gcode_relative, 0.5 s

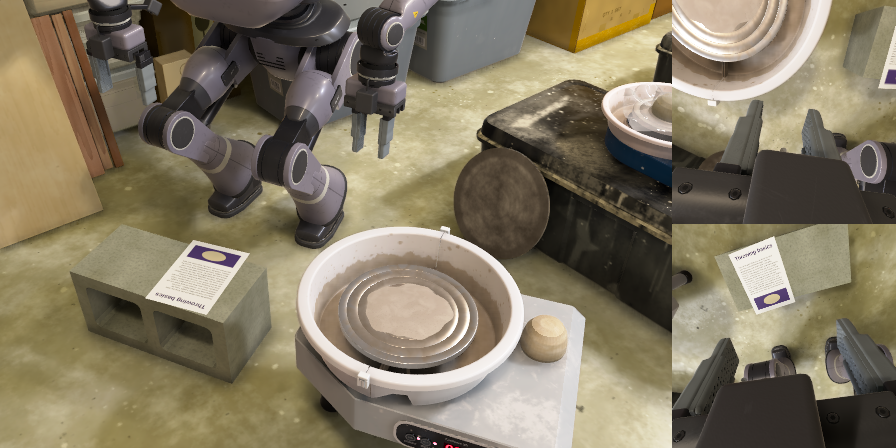R 468 45 646, 0 0 -100, 0 -100 0, 94. L 337 478 580, 13 1 -99, 1 -100 -1, 39. Camera 1287 916 1216, -70 -37 -61, -47 88 0

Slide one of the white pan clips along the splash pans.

T1 G91 G1 X-0.1 Y0.2 Z0.0
T2 G91 G1 X-68.8 Y65.8 Z-51.0 A0.2 B-10.2 C1.2 S39.2
